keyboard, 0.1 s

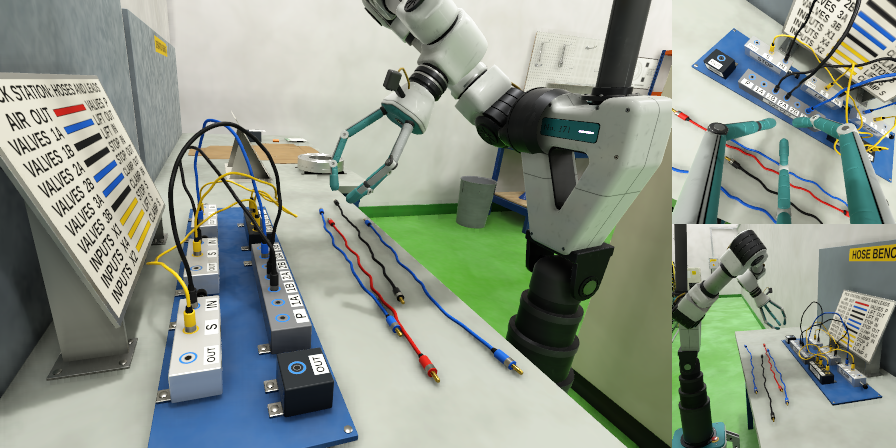R 29 164 598, -55 82 -19, -33 0 95, 30, tips 0 -21 200, 19 11 200, -19 11 200. Base. Camera 354, 2 35 94, 100 -6 0

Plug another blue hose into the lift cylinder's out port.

> d7 f2 s8 e6 l2 x30 thumb 0 16 -5 index -18 -11 -8 middle 20 -11 -8
